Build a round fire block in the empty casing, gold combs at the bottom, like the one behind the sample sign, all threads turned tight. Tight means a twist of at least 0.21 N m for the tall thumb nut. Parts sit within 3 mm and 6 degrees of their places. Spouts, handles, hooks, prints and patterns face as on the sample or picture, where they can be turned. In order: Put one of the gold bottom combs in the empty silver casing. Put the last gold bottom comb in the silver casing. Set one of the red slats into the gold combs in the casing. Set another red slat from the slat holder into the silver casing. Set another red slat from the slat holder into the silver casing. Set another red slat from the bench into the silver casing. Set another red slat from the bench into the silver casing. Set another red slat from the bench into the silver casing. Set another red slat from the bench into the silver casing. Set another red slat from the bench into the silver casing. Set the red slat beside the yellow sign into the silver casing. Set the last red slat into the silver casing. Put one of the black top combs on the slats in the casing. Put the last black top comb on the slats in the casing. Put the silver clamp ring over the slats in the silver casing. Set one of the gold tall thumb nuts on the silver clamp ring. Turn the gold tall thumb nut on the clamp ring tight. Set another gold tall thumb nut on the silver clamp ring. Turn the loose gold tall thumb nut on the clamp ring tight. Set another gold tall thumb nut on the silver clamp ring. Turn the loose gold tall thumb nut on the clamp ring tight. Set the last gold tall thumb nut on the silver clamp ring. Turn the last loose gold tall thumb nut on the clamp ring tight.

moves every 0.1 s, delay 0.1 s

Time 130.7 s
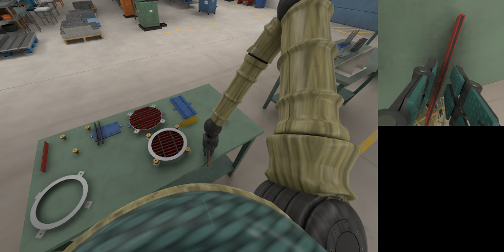C550 R528687357500600500600500492022e574519369

hold
hold
hold
hold
R499492500
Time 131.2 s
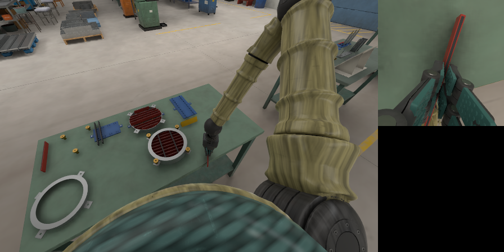C550 R528687357500600500600500492005e574519369

R497485503
R492477510
R486472517e460461484
R480466524e471463481
